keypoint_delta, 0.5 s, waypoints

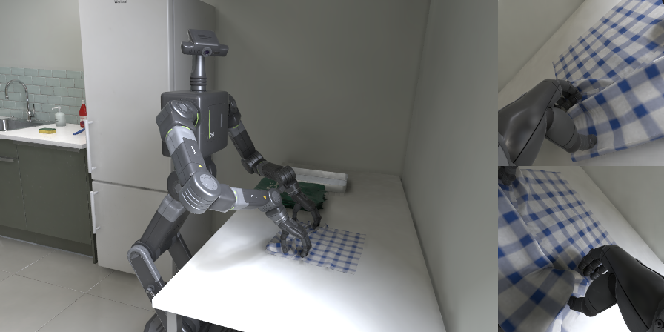R 191 635 1182, 0 100 0, 100 0 -6, 48, tips 15 16 124, 21 82 124, 4 76 125, -13 76 122, -27 79 110. L 263 635 1418, 0 100 0, -91 0 41, 69, tips 15 -8 124, 20 -92 123, 5 -91 123, -13 -85 122, -28 -88 110. Base. Camera 1450, 1 26 96, 100 -4 0

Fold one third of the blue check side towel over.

R507500500504499500495499500t500500500i500495502m500501500r500502500l500501500 L506501498513499493486499505t500488499i500511502m499503501r500501500l501503500 B500500500
